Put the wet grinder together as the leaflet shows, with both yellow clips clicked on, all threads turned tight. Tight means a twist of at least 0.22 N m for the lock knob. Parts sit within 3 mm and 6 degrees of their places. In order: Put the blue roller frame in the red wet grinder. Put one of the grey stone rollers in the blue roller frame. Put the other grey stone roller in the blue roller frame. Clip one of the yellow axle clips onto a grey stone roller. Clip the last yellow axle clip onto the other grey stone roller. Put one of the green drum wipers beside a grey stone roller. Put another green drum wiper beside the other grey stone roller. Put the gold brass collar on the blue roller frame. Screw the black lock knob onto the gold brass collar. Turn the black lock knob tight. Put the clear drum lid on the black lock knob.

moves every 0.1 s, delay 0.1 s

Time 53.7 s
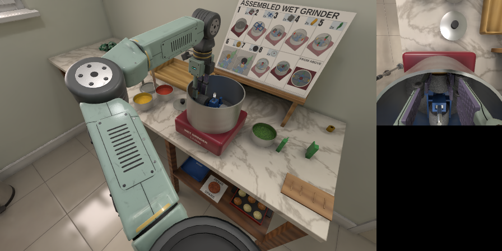C546 R511598392496600503562500578031e458547319

R500501500500499500510
R500501500500499500508
hold
hold
R500498500
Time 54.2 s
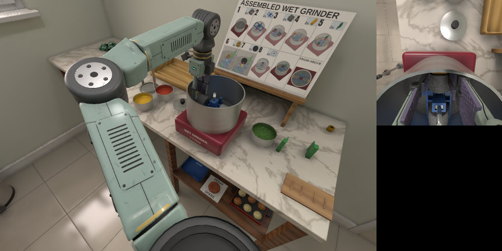C546 R511598392496600503562500579039e458547319

R502491499
R505482497
R511475493
R518472490500502500500
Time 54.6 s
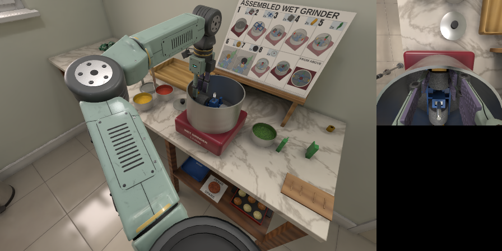C546 R512594391497600503562500579039e459545319

R529471485499507500500
R537472481499514500500
R545476477499525500500
R549482476499533500500
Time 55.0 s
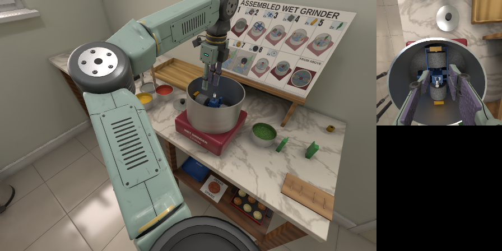C546 R520584387497600503566500575039e464539319

R551488477499535499500
R551491477499534499500
R552495476499535499500
R552500475499536500500
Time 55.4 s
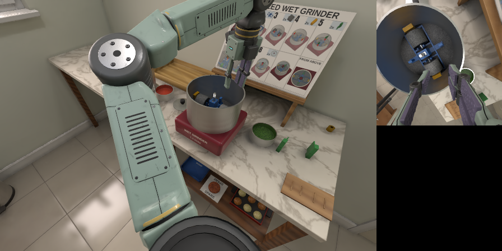C546 R543577376499600503594500533039e473538323

R549509477499534500500
R548517477499533500500
R547530477498532500500
R545539478499530500500e526526516
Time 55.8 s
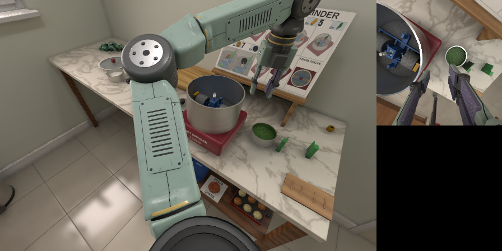C546 R564580366500600502599501483039e484540328

R544547478499530499500e526529516
R542549479499529500500e527528513
R539548479499527500500
R537545480499524500500
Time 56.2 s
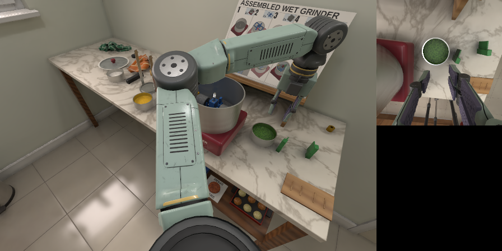C546 R582597357500600500583500444039e496551334

R527534486500517499500
R518522491500510499500
R508511495
R503503499
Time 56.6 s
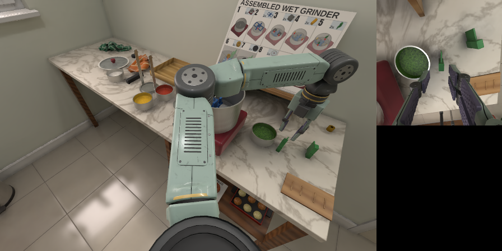C546 R594612351499600500565500424039e505559337

hold
R500499500500500500500
R500501500500500500488
R500507500
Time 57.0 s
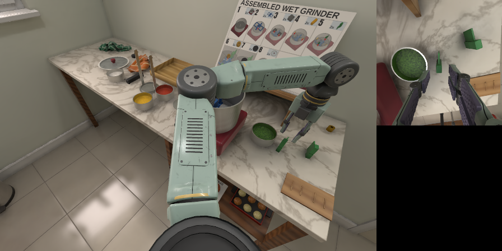C546 R595613350500600500564500424039e506559337

R499515501500499500500
R499520501500498500500
R500521501
R500519500
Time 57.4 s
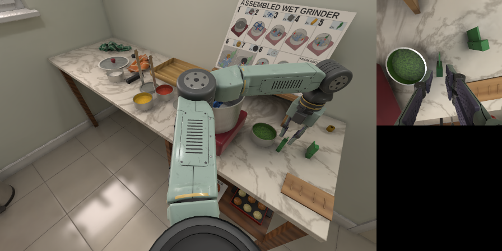C546 R595619350500600500566500425027e505561337

R500515499
R500508500
hold
R500500500
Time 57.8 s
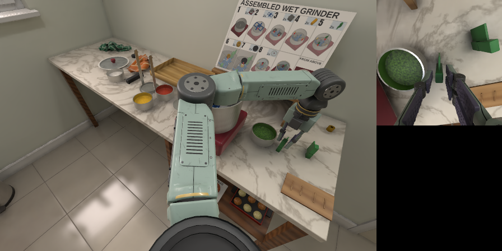C546 R595624350500600500566500425027e505564338

hold
R500500500500500500473
hold
hold
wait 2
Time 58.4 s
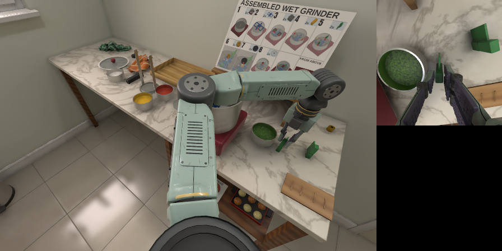C546 R595624350500600500566500425016e505564338

hold
hold
hold
R500498500
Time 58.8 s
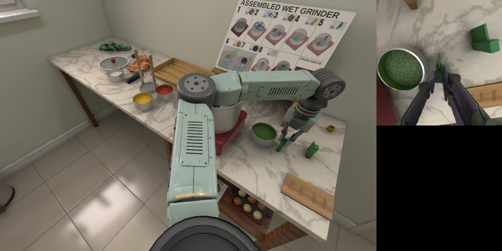C546 R595624350500600500566500425014e505564338

R499488500
R497476501
R493467503
R488462506
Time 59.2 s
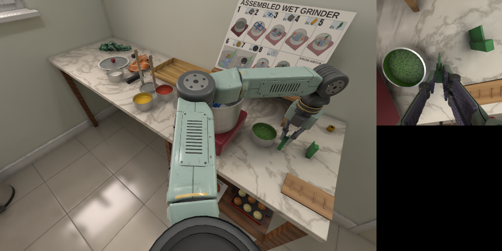C546 R594620351500600500566500425014e505562337

R481457509500499500500
R475453512500498500500
R469450515500497500500
R466448516500497500500
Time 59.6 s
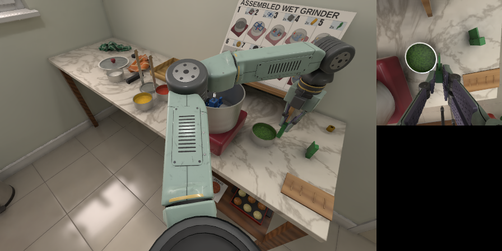C546 R587602354500600500567500426014e499554335

R462447518500497501500
R461449518500497501500
R460451519500497501500
R459456519500497500500e483485490
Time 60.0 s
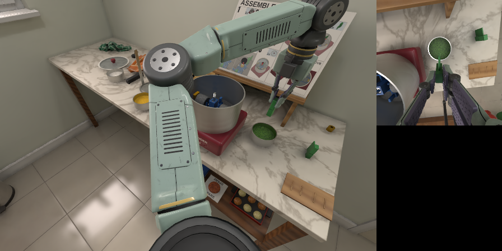C546 R572580361500600500570500429014e490544331

R458464520500496500500e482490491
R458475521500496501500
R456488523500496501500
R457501525500496501500
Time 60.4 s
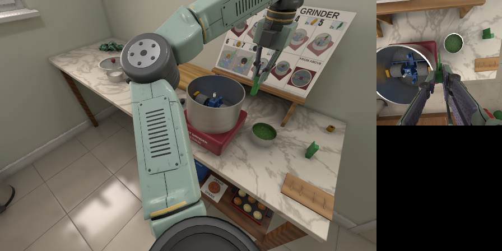C546 R554565369501600500574500432014e482539327

R461515529500496500500
R470526530500496500500
R479533530
R488533528
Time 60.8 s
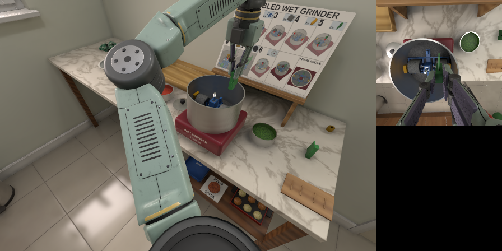C546 R538570381500600499577499437014e475542326

R492528523
R496520516
R499511508
R500504503
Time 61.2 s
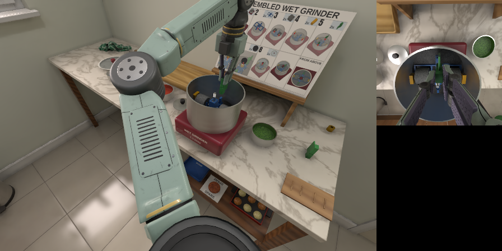C546 R534581390500600500578500437014e475548328

hold
hold
hold
R502507502
R503515504
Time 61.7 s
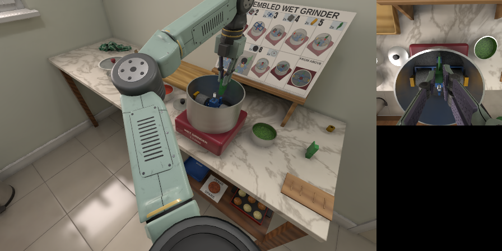C546 R534582391500600500578500437014e475549329

R503519504499499501500
R501516502
R500515501500499500500
R499515500
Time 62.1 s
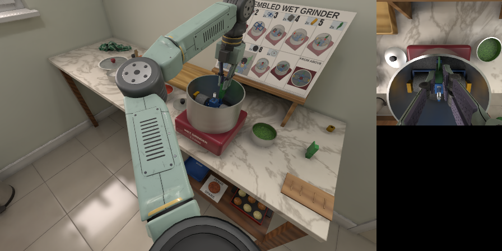C546 R535588392499600499578500438014e475552330

R499514500
R500512500
R500508500
hold
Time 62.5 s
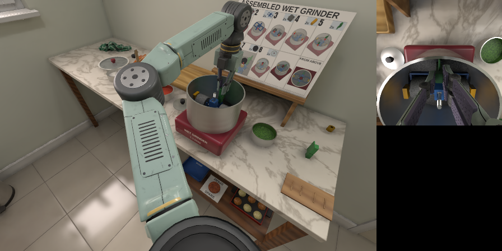C546 R535594392500600499579500438014e474554330

hold
hold
R500500500500500500518
hold
hold
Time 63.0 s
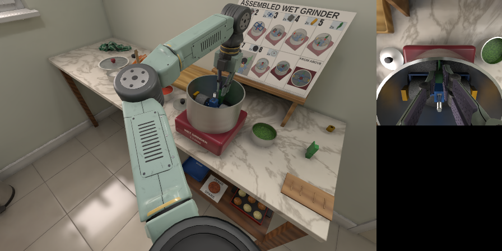C546 R535595392500600499579500438014e473555330

hold
hold
hold
R500494500
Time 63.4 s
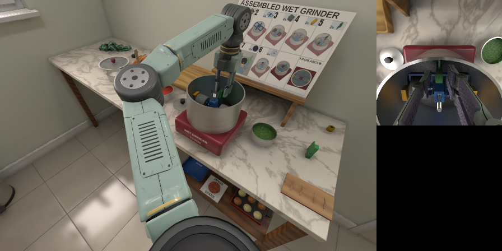C546 R535595392500600499579500438032e473555330

R500484499
R501473494
R503466486
R507465481500507500500
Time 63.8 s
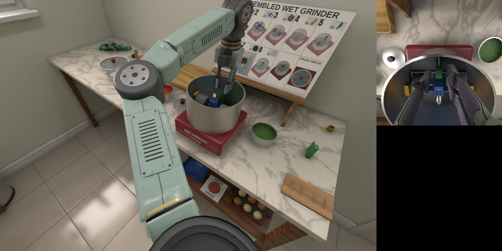C546 R535589392500600499578500438032e474552330

R514473480500520500500
R522482480500531500500
R528489481500536500500
R532494482500537500500
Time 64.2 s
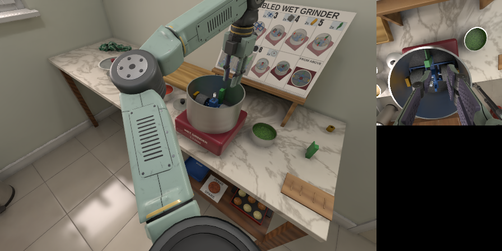C546 R541578384500600500561500421032e476547328

R535498482500537500500e517494503
R536503482500537500500e519495504
R537507482500537500500e520501506
R538512482499536500500
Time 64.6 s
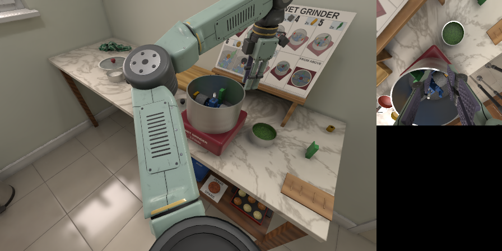C546 R555576376500600501512501401032e483545330

R539516482499536500500
R540519481500537500500
R540520481500537500500
R539521481500536499500e524507505
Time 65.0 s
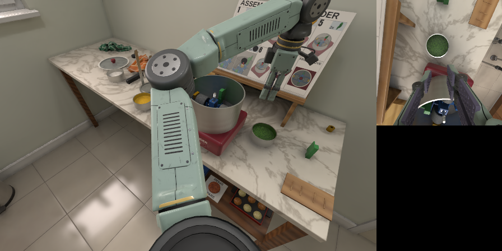C546 R571583368499600500459500409032e493549333

R539523481500536499500e523502502
R539524481500537500500e525505502
R538523482500537500500
R538523482500537500500
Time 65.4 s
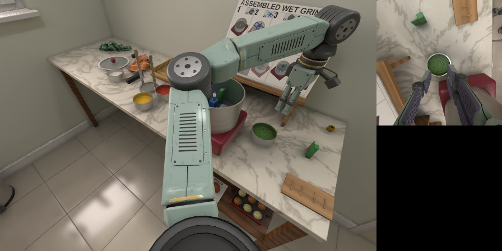C546 R587592360499600501419500441032e503551335

R538524481500536499500
R538524480499536499500
R538524480499537500500
R537523481500537500500
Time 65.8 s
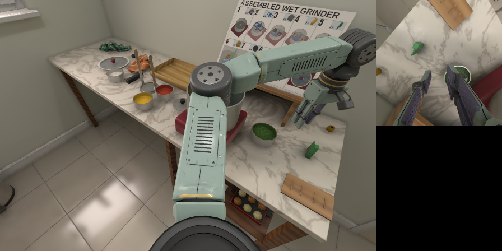C546 R603602352500600500401500490032e516557336

R536522482500535499500
R529519485500527499500
R522514489500517500500
R514508493501509500500
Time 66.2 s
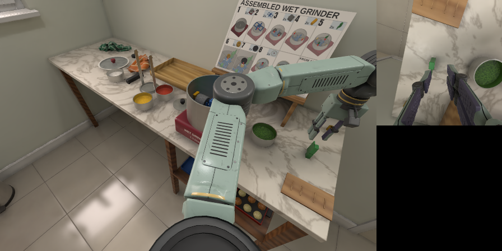C546 R617611345500600500407500537032e529563334

hold
hold
hold
hold
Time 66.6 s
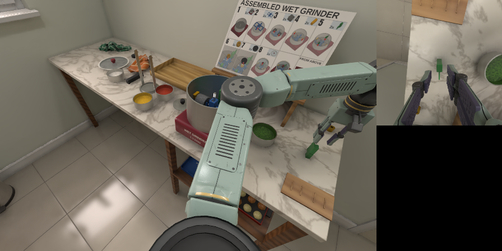C546 R621613343499600501411499545032e532564333

R500500500
R500502500
R500511499
R499521499499501500500
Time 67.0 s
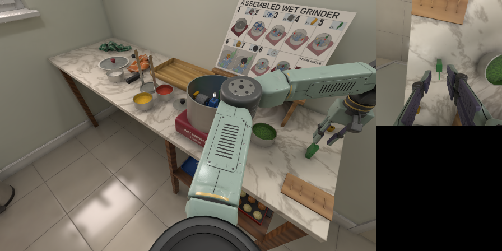C546 R621614343500600501410500544032e532564333

R499526500
R499527500
R500523499
R500520499
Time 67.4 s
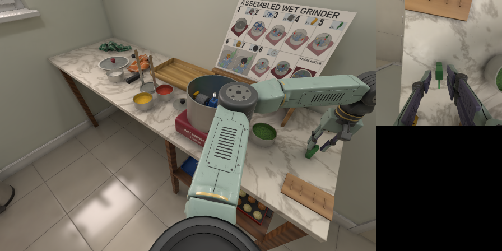C546 R621624343500600500411500545032e531569334

R500511500
R500504501
hold
hold
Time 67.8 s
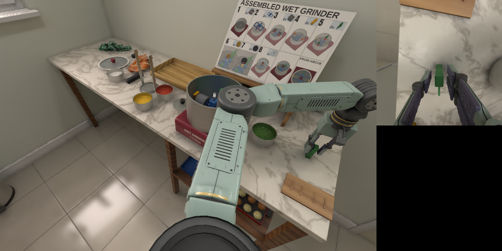C546 R621628343500600500411500545032e531571335

R500500500500500500468
hold
hold
hold
hold
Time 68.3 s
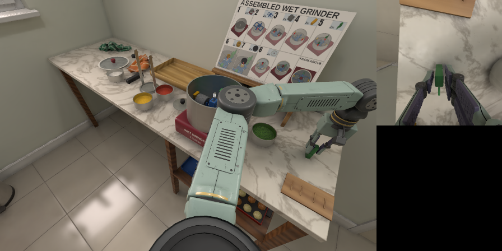C546 R621628343500600500411500545020e531571335

hold
hold
hold
R500498500
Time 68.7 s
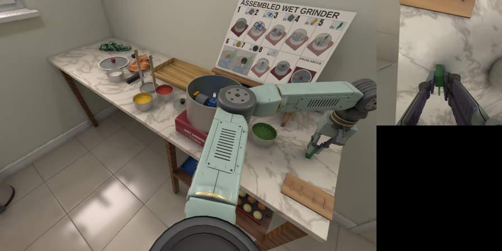C546 R621628343500600500411500545014e531571335

R498487500
R495473501500499500500
R484460504500493500500
R472455507500485500500
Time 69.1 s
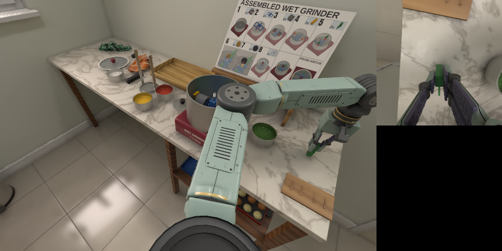C546 R620623343500600500411500545014e530569335

R464455510500474500500
R461459511500466500500
R459462511500461500500
R458464511499461500500
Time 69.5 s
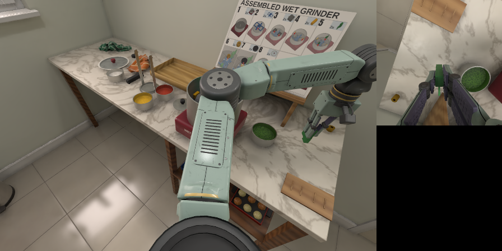C546 R607605347501600501401501513014e518559336

R457465511499461501500
R457465511499461501500
R456465512500461501500
R457466512500461500500
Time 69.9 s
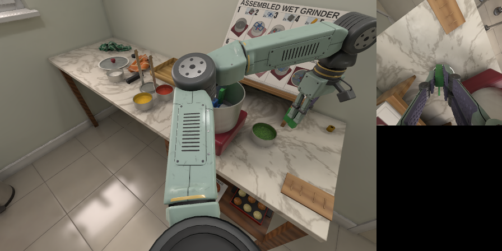C546 R589590351500600500409500458014e502550334

R458468511500462500500
R458469511499462500500
R458472512499461501500
R458476512500461501500
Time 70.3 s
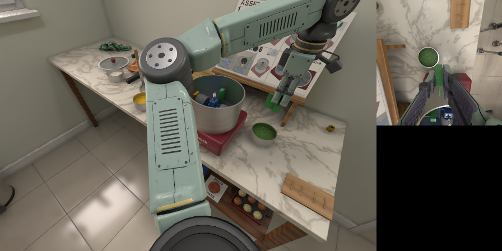C546 R571576356501600500445501417014e488541329

R460482512500461501500
R461487512500461500500
R461493513500461500500
R461500513500461500500
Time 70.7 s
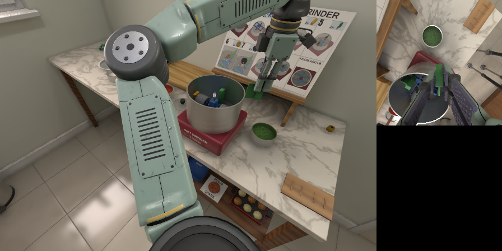C546 R555568361500600500497500400014e477534323

R461507512500461500500
R462512511500461501500e474507491
R464517510500462501500e474515495
R465523509500465500500e474514493
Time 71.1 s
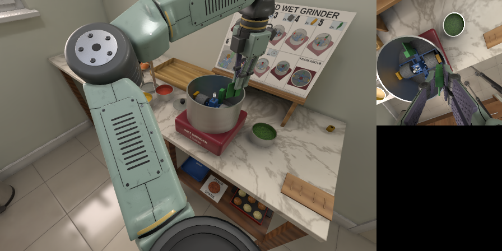C546 R538570366500600500551500414014e466534317

R463528507500476500500
R462529506500489500500
R469526505500497500500
R477519503
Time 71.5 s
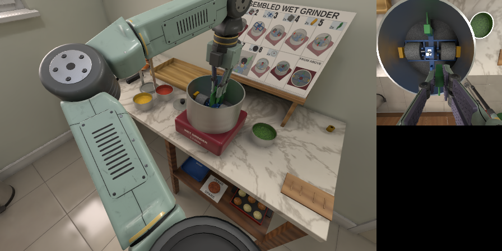C546 R523581369500600500578500437014e455540313

R488510501
hold
hold
hold
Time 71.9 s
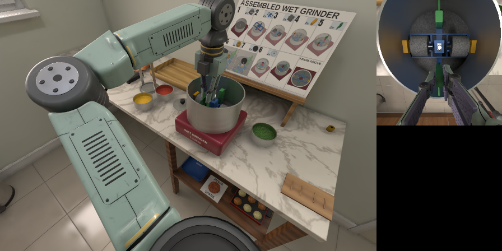C546 R517586370500600500578500437014e450543311

R499507498499500500500
R497515496
R497519496
R499517498
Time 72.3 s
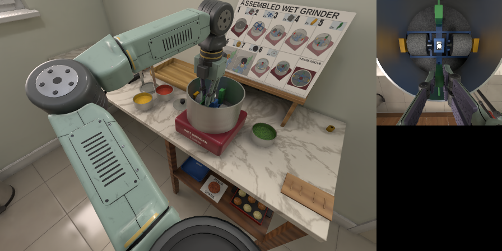C546 R516590369500600500578500437014e449544311

R500515499500499500500
R501514500
R500513500
R500512500
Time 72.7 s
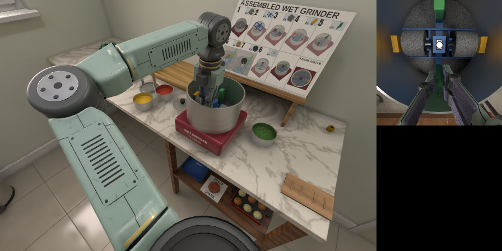C546 R516596369500600500579500438014e448546311

R500508500
hold
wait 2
R501500499500499500500
R501500499500498500500
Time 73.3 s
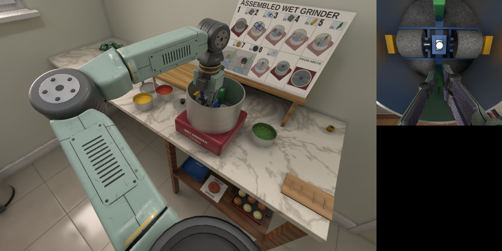C546 R516599368500600500579500438014e447548312

hold
hold
R500500500500500500518
hold
